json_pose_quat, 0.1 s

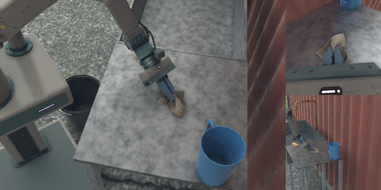R 327 499 19, 79 12 -60, 15 -99 0, 5. Camera 781 82 825, -51 33 -80, 55 84 0
{"arm": {"position": [0.327, 0.499, 0.019], "rotation": [0.034, -0.892, -0.069, -0.446], "gripper": 0.005}}

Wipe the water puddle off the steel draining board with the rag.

{"arm": {"position": [0.347, 0.522, 0.017], "rotation": [0.036, -0.891, -0.072, -0.446], "gripper": 0.000}}
